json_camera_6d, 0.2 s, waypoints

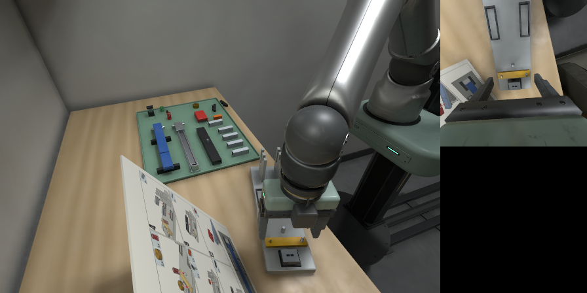R 130 159 449, 2 78 62, 100 -2 -1, 89. Camera 469, -2 -78 -62
{"arm": {"position": [0.130, 0.159, 0.449], "rotation": [-0.008, -0.623, 0.782, 1.000, -0.024, -0.009], "gripper": 0.089}}

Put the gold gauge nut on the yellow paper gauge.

{"arm": {"position": [0.123, 0.116, 0.432], "rotation": [0.006, -0.626, 0.780, 1.000, -0.016, -0.021], "gripper": 0.049}}
